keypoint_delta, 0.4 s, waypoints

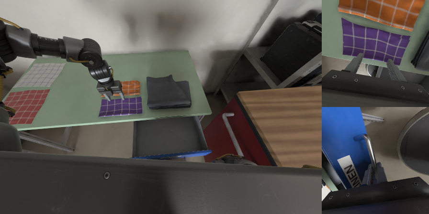R 71 750 63, -5 80 59, 8 60 -80, 12. L -265 538 398, 0 100 0, 100 0 9, 70. Base. Head 3 58. Camera 1452, 0 85 53, 100 0 0

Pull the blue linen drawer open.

R501499488500507489498493508 L500500499 B500500500 E499500
